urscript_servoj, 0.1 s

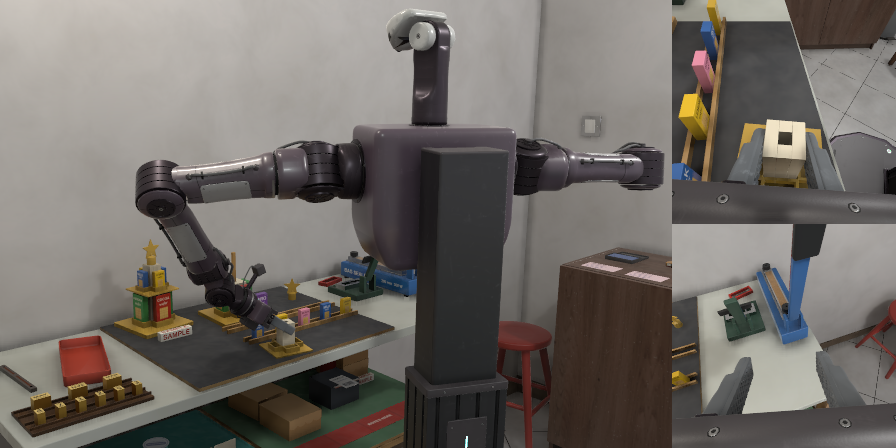R joints 109 94 -116 134 -32 -27 -77, 513 -287 288, 80 14 -58, 17 -98 0, 59. L joints 64 82 -112 108 -13 29 -143, 369 227 66, 21 -78 -58, -97 -26 0, 34. Torso joints 786. Base. Camera -1244 564 653, 94 -27 -19, -27 -96 1
servoj([1.9016, 1.6480, -2.0257, 2.3333, -0.5643, -0.4757, -1.3484]) # right
rq_move(117) # right
servoj([1.1086, 1.4387, -1.9567, 1.8783, -0.2183, 0.5008, -2.4872]) # left
rq_move(176) # left
set_torso([0.786])
set_base([0.000, 0.000, 0.0000])

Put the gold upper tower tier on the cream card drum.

servoj([1.1113, 1.4416, -1.9544, 1.8808, -0.2249, 0.5021, -2.4848]) # left
rq_move(183) # left
set_base([0.000, 0.000, -0.0005])
